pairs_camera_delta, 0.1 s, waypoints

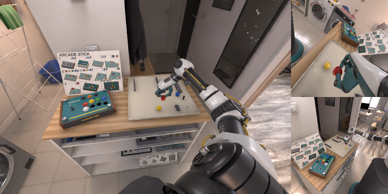R 113 -1 758, 0 73 68, -100 6 -6, 9, tips 17 29 107, 18 64 107, 6 44 63, -10 42 56, -22 41 51. Base. Head -38 42. Camera 611, 1 -73 -69

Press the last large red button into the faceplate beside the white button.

position x=-103 y=-4 z=-18 rotation rx=+0.0 ry=+0.9 rz=+1.5 grip=-9 thumb thumb_x=+1 thumb_y=+4 thumb_z=-2 index index_x=+1 index_y=-5 index_z=-2 middle middle_x=+0 middle_y=+1 middle_z=+0 ring ring_x=+0 ring_y=-1 ring_z=+1 little little_x=+1 little_y=-1 little_z=+1 | base forward=+0 left=-1 turn_left=+0.0 | head pan=+0.7 tilt=-0.1
